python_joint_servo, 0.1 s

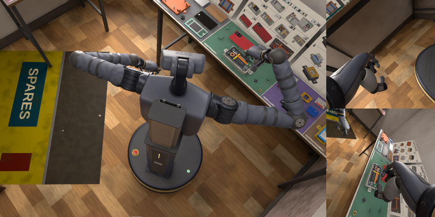R joints 62 78 -20 128 103 -89 -2, 386 -288 997, 13 -11 -98, 64 77 0, 13, tips 18 27 106, 17 67 108, 7 43 74, -10 40 66, -22 39 59. L joints 30 78 -70 127 56 -29 11, 340 222 627, -10 -10 -99, -71 71 0, 17, tips 17 -24 106, 17 -70 108, 6 -43 74, -10 -40 66, -21 -39 60. Torso joints 524. Base. Camera -502 -82 2164, 39 10 -92, 33 -94 4
right.servo_j([1.076, 1.358, -0.357, 2.236, 1.805, -1.554, -0.041])
right.gripper.move(0.013)
right.move_thumb(0.018, 0.027, 0.106)
right.move_index(0.017, 0.067, 0.108)
right.move_middle(0.007, 0.043, 0.074)
right.move_ring(-0.010, 0.040, 0.066)
right.move_little(-0.022, 0.039, 0.059)
left.servo_j([0.516, 1.358, -1.226, 2.219, 0.975, -0.507, 0.198])
left.gripper.move(0.017)
left.move_thumb(0.017, -0.024, 0.106)
left.move_index(0.017, -0.070, 0.108)
left.move_middle(0.006, -0.043, 0.074)
left.move_ring(-0.010, -0.040, 0.066)
left.move_little(-0.021, -0.039, 0.060)
torso.move(0.524)
base.move(0.000, 0.000, 0.000)

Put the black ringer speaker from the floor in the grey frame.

right.servo_j([1.077, 1.358, -0.356, 2.237, 1.805, -1.554, -0.040])
right.move_thumb(0.017, 0.027, 0.107)
right.move_little(-0.021, 0.040, 0.059)
left.move_ring(-0.010, -0.040, 0.067)
left.move_little(-0.021, -0.039, 0.059)
base.move(0.000, 0.000, 0.119)
